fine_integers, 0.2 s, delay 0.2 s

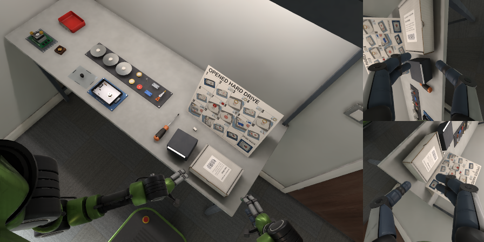R 465 -220 1051, 36 63 -69, 34 60 72, 50, tips 0 -34 145, 12 33 147, -12 33 147. L 383 56 1011, 70 -17 -69, -67 15 -72, 50, tips 0 34 146, 12 -33 146, -12 -33 147. Base. Camera 205 -35 2034, 35 23 -91, 62 -78 5
46502,-22018,105096,6940,26276,11260,5023,0,-3445,14529,1152,3264,14665,-1151,3311,14709,38301,5612,101059,-15667,19679,-8465,5014,0,3412,14557,1152,-3276,14624,-1152,-3348,14658,0,0,0

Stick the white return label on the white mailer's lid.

done
